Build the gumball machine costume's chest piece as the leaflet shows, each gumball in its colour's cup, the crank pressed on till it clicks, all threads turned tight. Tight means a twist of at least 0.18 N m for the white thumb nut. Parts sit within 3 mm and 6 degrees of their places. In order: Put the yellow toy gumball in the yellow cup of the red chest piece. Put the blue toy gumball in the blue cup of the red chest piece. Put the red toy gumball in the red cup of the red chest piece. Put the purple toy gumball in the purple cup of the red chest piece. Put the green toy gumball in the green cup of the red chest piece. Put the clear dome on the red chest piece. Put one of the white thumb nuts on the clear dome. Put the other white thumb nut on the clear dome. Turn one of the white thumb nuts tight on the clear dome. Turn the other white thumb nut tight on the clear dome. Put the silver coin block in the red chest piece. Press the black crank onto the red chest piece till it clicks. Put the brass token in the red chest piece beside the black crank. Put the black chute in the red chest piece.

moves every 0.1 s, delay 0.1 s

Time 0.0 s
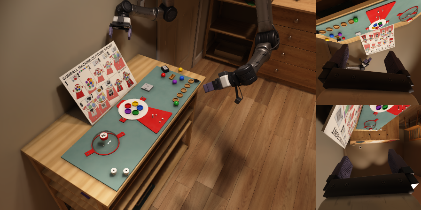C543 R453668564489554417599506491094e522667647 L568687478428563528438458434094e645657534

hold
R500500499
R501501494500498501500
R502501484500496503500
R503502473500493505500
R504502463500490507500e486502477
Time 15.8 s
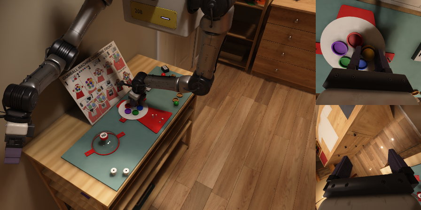C543 R394657360478578441452543576094e410635467 L473741509478597513552500585036e555672471

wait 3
L502493500
L505485501
L513477506500502500500
L523474514500505500500
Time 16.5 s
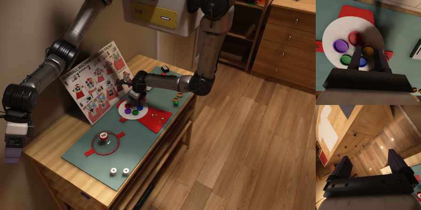C543 R394657359478578441452544576094e410635467 L475737509478597513552500585036e559672470

L535476526501509500500
L543482534501511500510
L548487540501512500500
L550490542501513500500
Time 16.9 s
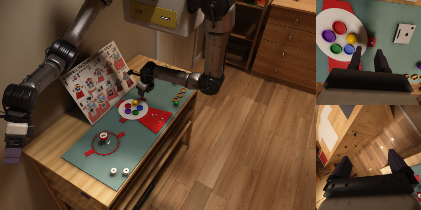C543 R394657360478578441452543576094e410635467 L490727520480596517563500578036e571671473

L550494543501513500500e527495506
L551497542501513500500
L551500542501513500500
L551503542501513499500
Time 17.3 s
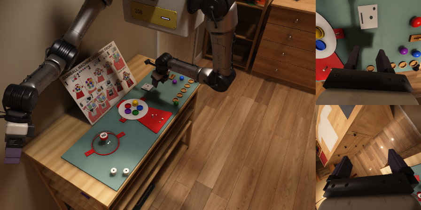C543 R394657359478578441452543576094e410635467 L511725538483596522577499564046e582668476

L550506541500513499500
L550509541499513500500
L548511539499512500500e511494515
L544511536499511500500e507495514
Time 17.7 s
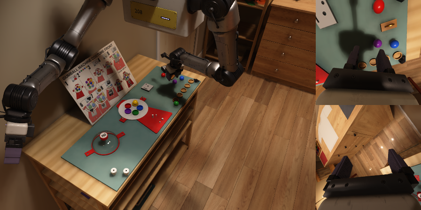C543 R394657359478578441452543576094e410635467 L533728555488596524587499549046e589665482

L532509527499508500500
L522506518500506500500
R500500500 L511504508500503500500
hold
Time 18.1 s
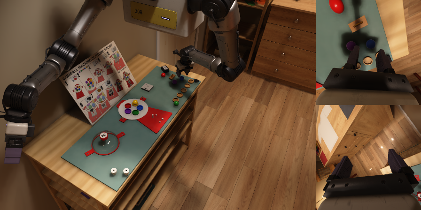C543 R394657360478578441452543576094e410635467 L545731565490597524592500539046e590664487

L500500500
hold
hold
L499504501
L498509502
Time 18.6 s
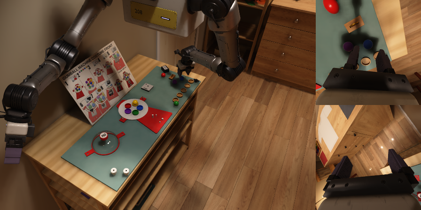C543 R394657360478578441452544576094e410635467 L546732565490597524592500539046e590664487

L497515503
L497518504
L497519504
L498516504500500500479
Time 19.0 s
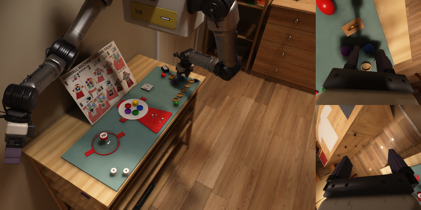C543 R394657360478578441452543576094e410635467 L545739567490597524592500539046e587665489

L499511503
L500506502
hold
hold
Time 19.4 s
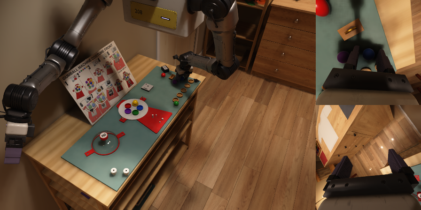C543 R394657360478578441452543576094e410635467 L544742568490597524592500539038e585665491

L500500500
hold
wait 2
L498493498
L495486495501499500500
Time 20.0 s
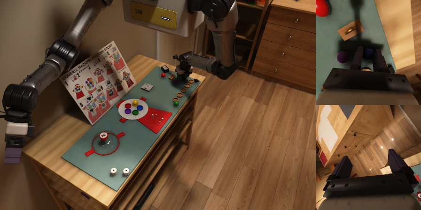C543 R394657360478578441452543576094e410635467 L544742568490597524592500539029e585665491

L487478486501496500500
L479473476501494500500e506502481
L468473466501491500500e502504477
L461477458501489499500e498505477
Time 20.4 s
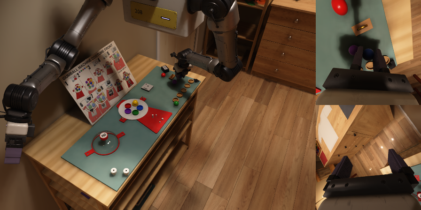C543 R394657360478578441452544576094e410635467 L538732561489596525590499544029e588666483

L457482455501488499500e495506478
L456486453500488500500e491506479
L455491453500487501500e488506481
L454495452500487501500e486506482
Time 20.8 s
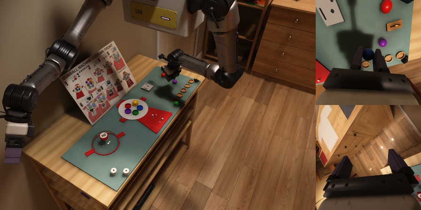C543 R394657360478578441452543576094e410635467 L520725542486596523581498559029e584668474

L455500452499487501500e483506484
L455504453499487501500e480506485
L456509453499487500500e478506486
L457513453499487500500e476505487
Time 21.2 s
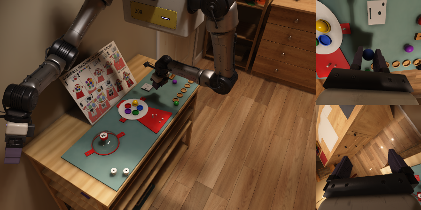C543 R394657360478578441452544576094e410635467 L500725522480596519568499573029e576671468

L459516455499488500500e475504488
L463518460499490500500e475503489
L472515470499492500500
L482510480499495500500
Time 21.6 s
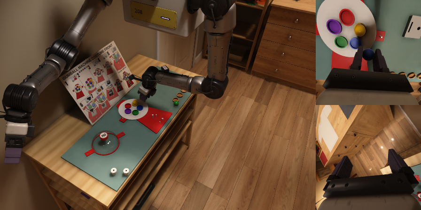C543 R394657360478578441452543576094e410635467 L484732504478596515555500583029e566672464

L492505490500497500500
L497501497500499500500
hold
hold
